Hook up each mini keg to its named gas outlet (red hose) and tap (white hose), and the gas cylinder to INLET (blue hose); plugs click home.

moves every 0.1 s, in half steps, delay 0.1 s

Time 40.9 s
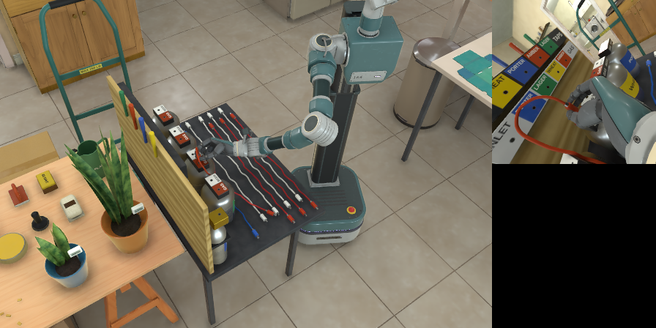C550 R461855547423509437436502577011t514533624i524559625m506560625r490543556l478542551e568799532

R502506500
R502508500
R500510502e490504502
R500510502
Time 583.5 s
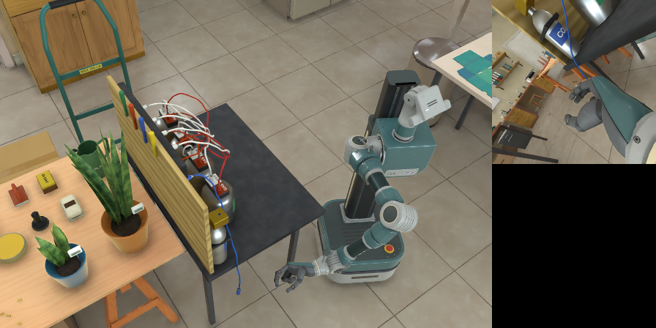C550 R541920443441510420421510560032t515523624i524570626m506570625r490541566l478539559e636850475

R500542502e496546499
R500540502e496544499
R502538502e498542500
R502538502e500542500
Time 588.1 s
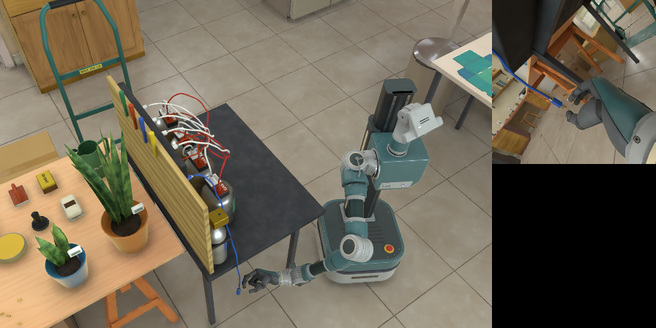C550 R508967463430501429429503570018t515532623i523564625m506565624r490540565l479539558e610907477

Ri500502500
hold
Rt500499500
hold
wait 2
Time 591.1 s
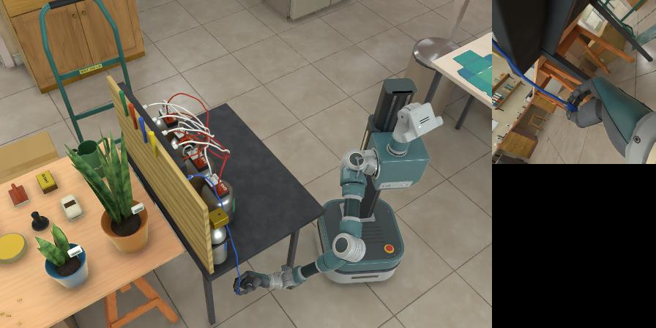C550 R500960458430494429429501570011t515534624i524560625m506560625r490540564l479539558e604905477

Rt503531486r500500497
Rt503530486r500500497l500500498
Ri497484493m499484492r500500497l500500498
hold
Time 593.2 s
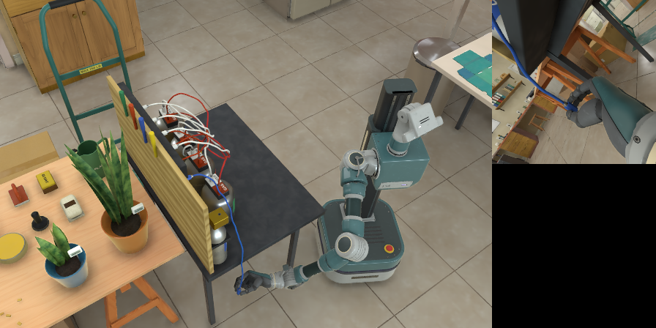C550 R501956456430494429429501570011t515533624i524559625m507560625r490543556l478542551e606902476

R538456484
R549444478
R548446483e541448488
R547448489e537446490
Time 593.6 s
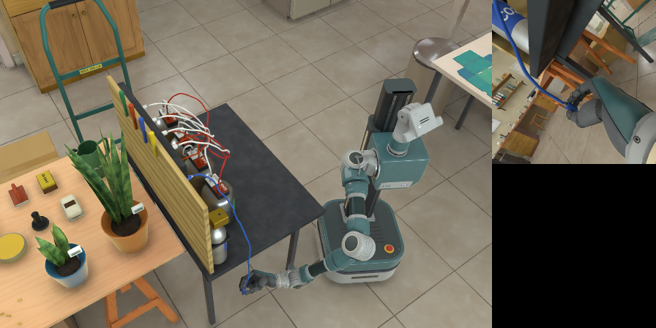C550 R508948453430495429429501570011t515533624i524559625m507560625r490543556l478542551e615892473

R546446495e533446493
R545444503e523434494
R546444509
R546446511t503520493i498491497
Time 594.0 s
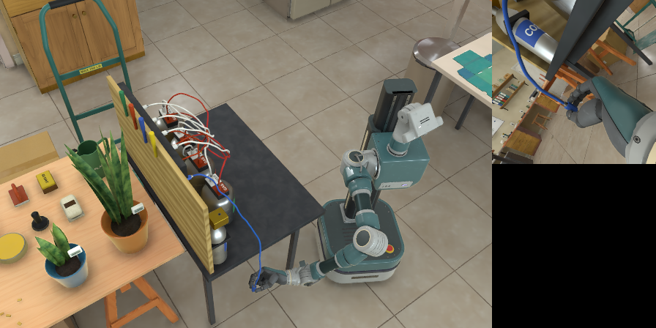C550 R518937452430495429429501570011t515533624i524559625m507560625r490543556l478542551e621879472

R546450509e494420503
R529466508
hold
hold
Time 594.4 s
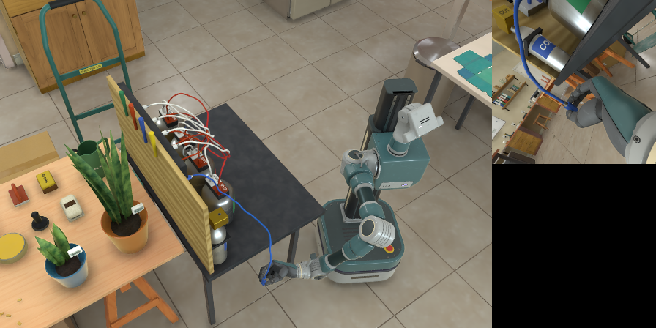C550 R525929454430495429429501570011t515533624i524560625m507560625r490543556l478542551e622867473

hold
hold
hold
R500496502
R500490502e498490500
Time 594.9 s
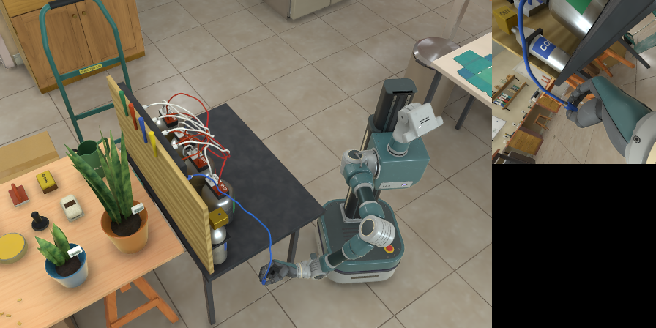C550 R525929454430494429428501570011t515533624i524560625m507560625r490543556l478542551e622868473

R500480502e498482498
R502474502e496476499
R502468502e496472499
R500464502e498466500
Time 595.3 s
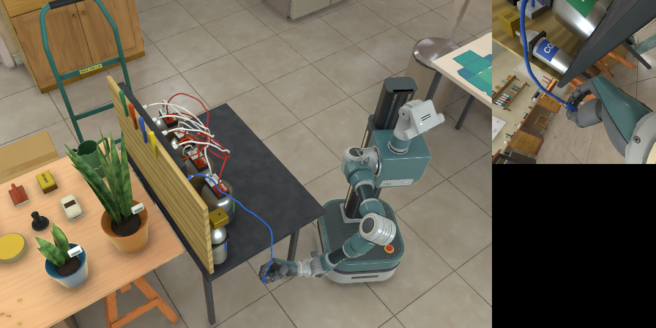C550 R525924454430494429428501570011t515533624i524560625m507560625r490543556l478542551e621863472

R500456502e500460500
R502450502e500454500
R502442502e502448500
R502444502e500450500
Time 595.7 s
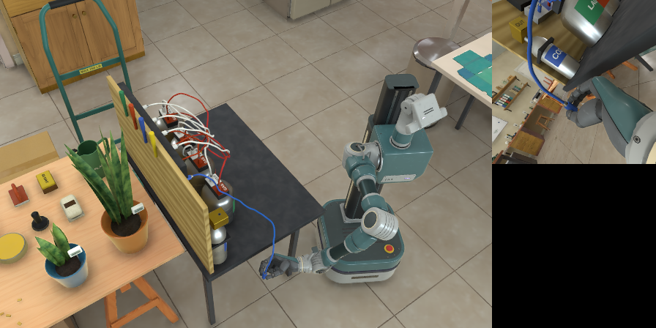C550 R525914454430494429428501570011t515533624i524560625m507560625r490543556l478542551e622853473

R500448500e498452500
R500454500e498458500
R500460502e498464500
R502466502e500468500
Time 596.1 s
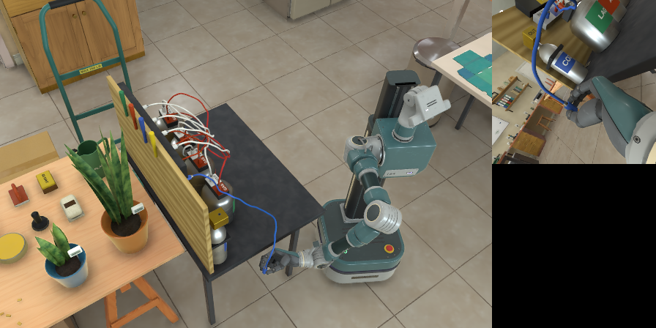C550 R525904454430494429428501570011t515533624i524560625m507560625r490543556l478542551e622843473

R502468502e498472498
R502462502e498466498
R500456502e498458498
R500452502e498454498
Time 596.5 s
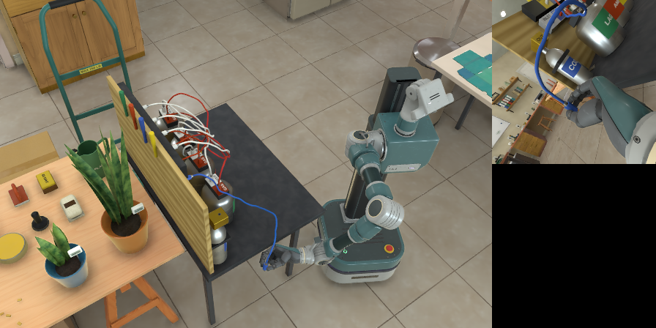C550 R525896454430494429428501570011t515533624i524560625m507560625r490543556l478542551e622835473

R500452502e498454500
R502458502e498460500
R502460502e500464500
R502462502e498466498
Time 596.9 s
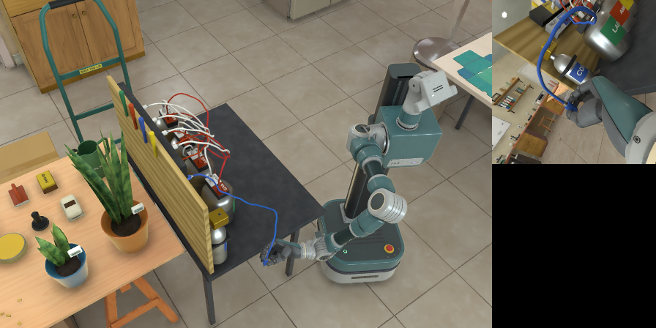C550 R525889454430494429428501570011t515533624i524560625m507560625r490543556l478542551e622829473

R500456502e498460498
R501452504e498454498
R502450502e498454500
R502456502e498460500
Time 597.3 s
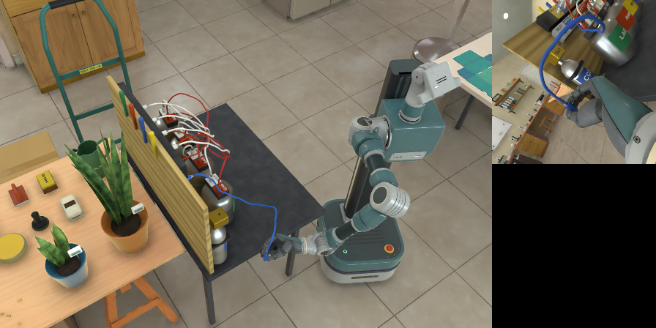C550 R525879454430494429429501570011t515533624i524560625m507560625r490543556l478542551e622820473

R502464502e500466498
R500460502e498462498
R502452502e498456500
R502456502e498460500
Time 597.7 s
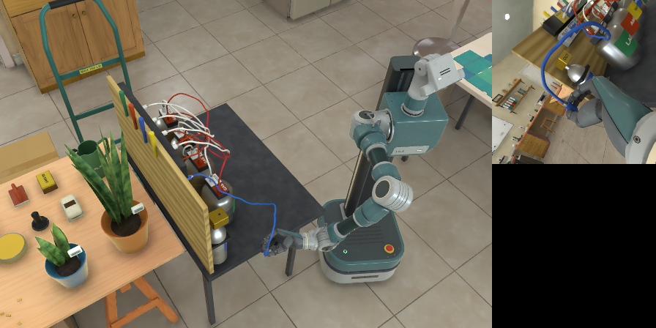C550 R525870454430494429429501570011t515533624i524560625m507560625r490543556l478542551e622809473

R503460504e500464500
R500464502e498468498
R500456502e498460498
R500454502e498454498
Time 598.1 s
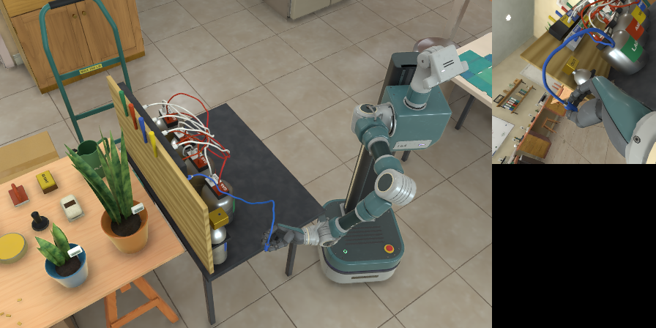C550 R525862454430494429428501570011t515533624i524560625m507560625r490543556l478542551e622801473

R503450504e498452500
R503456504e498458500
R502460502e498464500
R502466502e498470498
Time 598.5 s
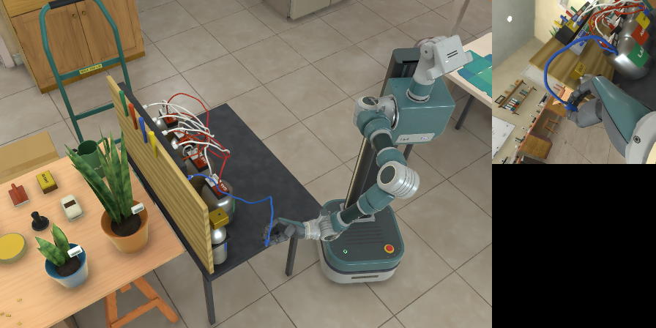C550 R525853454430494429428501570011t516533624i524560625m507560625r490543556l478542551e622792473

R502460502e498464498
R502454502e500456498
R500452502e498454498
R500450502e498454500
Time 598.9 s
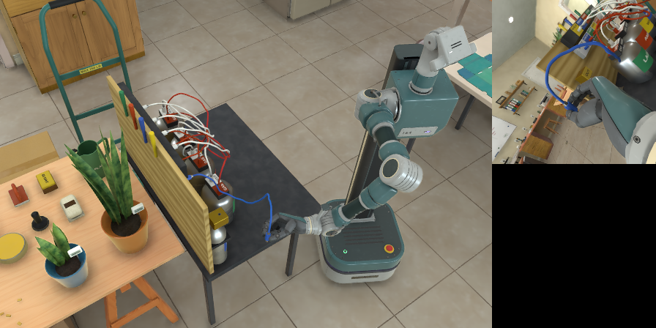C550 R525845454430494429428501570011t516533624i524560625m507560625r490543556l478542551e622785473

R501456504e498460500
R503462504e498466500
R502468502e498470498
R502468502e496470499
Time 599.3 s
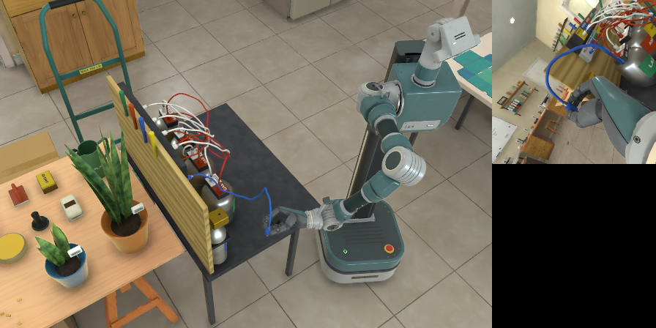C550 R525836454430494429428501570011t516533624i524560625m507559625r490543556l478542551e622775473

R502472502e495472497
R503478504e496480499
R502484502
Re498494500
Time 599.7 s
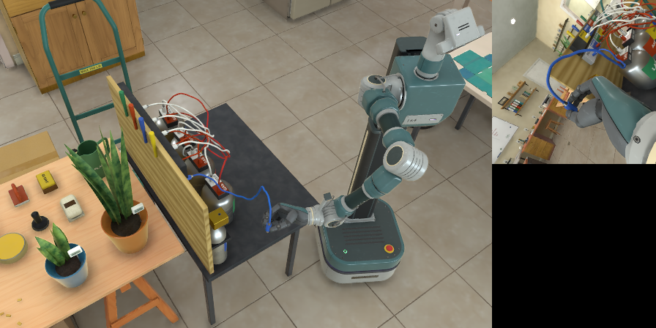C550 R525832454430494429429501570011t516533624i524560625m507559625r490543556l478542551e621771473

hold
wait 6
R503496506
hold
hold
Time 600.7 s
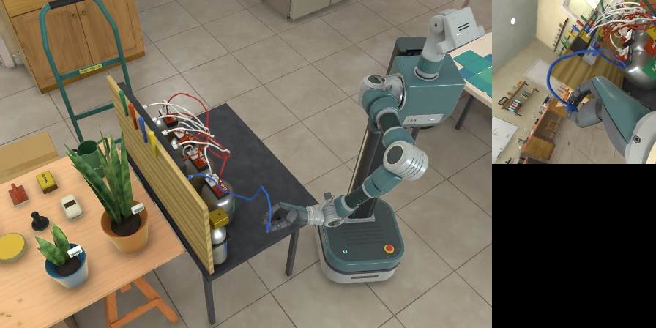C550 R525831454430494429429501570011t516533624i524560625m507559625r490543556l478542551e621770473

hold
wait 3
Rt501520493m498490495
hold
hold
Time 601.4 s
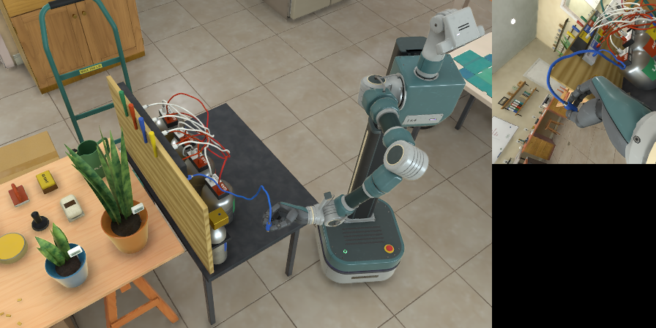C550 R525831454430494429428501570011t515533624i523560625m506559625r490543556l478542551e622770473

hold
hold
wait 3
R503514532513496494500
R503530560527490490500t500520493m500491496e498508498
